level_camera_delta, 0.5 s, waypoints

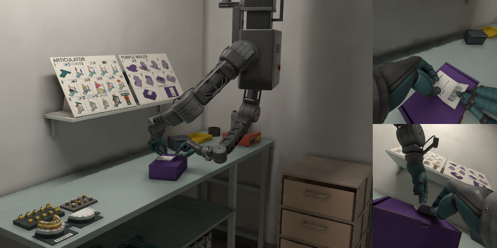R -42 568 2035, -80 54 24, -46 -83 32, 0, tips 16 40 123, 18 50 125, 6 45 63, -10 43 55. L -115 560 2026, 43 87 24, 70 -16 -70, 16, tips 15 -31 125, 23 -63 125, 6 -62 125, -10 -40 66. Base. Camera 671, 0 20 98, 100 0 0

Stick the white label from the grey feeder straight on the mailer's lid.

R500500500500500500501t504511496i502484493m500500500r500500500 L505522522500499500500t500500500i500500500m500500500r500500500 B500500500
